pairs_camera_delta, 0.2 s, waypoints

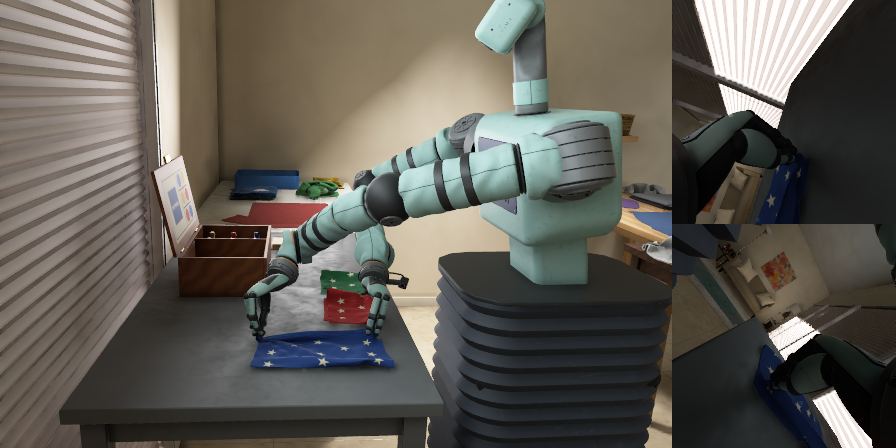R 76 210 1049, -19 95 -27, 10 -25 -96, 0, tips 11 34 105, 17 39 104, 2 38 105. L -151 207 1036, 1 98 -21, 61 16 78, 0, tips 12 -37 104, 18 -42 106, 4 -37 105. Base. Camera 478, 3 -97 -24

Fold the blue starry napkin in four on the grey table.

R: position x=+0 y=+2 z=+7 rotation rx=+0.4 ry=-0.1 rz=+0.4 thumb thumb_x=+4 thumb_y=+21 thumb_z=-9 index index_x=-2 index_y=-12 index_z=-6 middle middle_x=+2 middle_y=-7 middle_z=-4 | L: position x=-2 y=+1 z=+8 rotation rx=+3.3 ry=+1.7 rz=-0.3 grip=+1 thumb thumb_x=+4 thumb_y=-20 thumb_z=-9 index index_x=-1 index_y=+15 index_z=-7 middle middle_x=+0 middle_y=+5 middle_z=-4 | base forward=+0 left=+0 turn_left=+0.0
